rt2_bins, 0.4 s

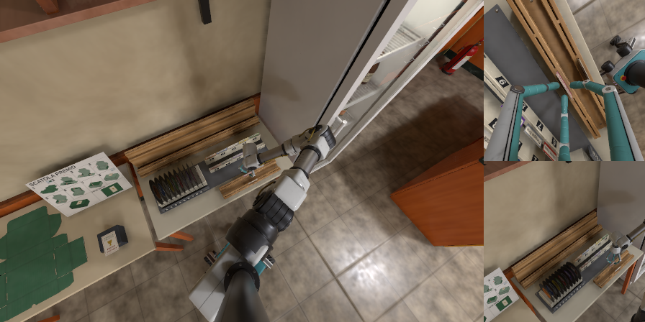R 306 -455 69, 0 0 -100, -17 98 0, 25, tips 0 -19 199, 17 10 199, -16 9 199. Base. Head -49 64. Camera 13 -58 1269, 29 -32 -90, -75 -66 0

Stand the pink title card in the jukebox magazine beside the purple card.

0 128 127 118 129 127 128 236 128 133 128 125 126 128 132 126 128 128 128 128 128 128
